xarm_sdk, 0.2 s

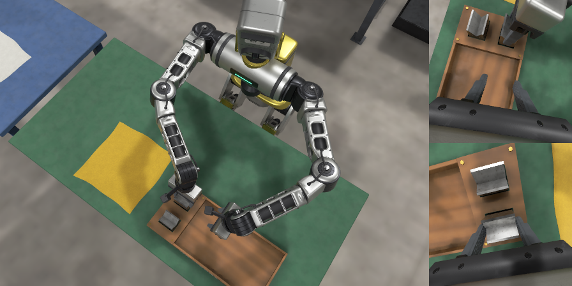R 552 53 866, 17 -1 -99, 1 -100 1, 60. L 549 195 907, 2 -44 -90, -100 -3 0, 53. Base. Camera 758 341 2148, -32 -23 -92, -59 81 0
right.set_servo_cartesian([551.6, 52.6, 865.8, 179.3, -9.9, 0.9])
right.set_gripper_position(463)
left.set_servo_cartesian([549.4, 194.8, 907.4, -179.9, -26.3, -88.1])
left.set_gripper_position(409)
base.move(0.0, 0.0, 0.0)

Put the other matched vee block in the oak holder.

right.set_servo_cartesian([551.6, 52.6, 854.8, 179.3, -10.0, 0.9])
right.set_gripper_position(384)
left.set_servo_cartesian([548.7, 194.5, 908.1, -179.8, -26.3, -88.1])
base.move(-0.2, 0.0, 0.0)
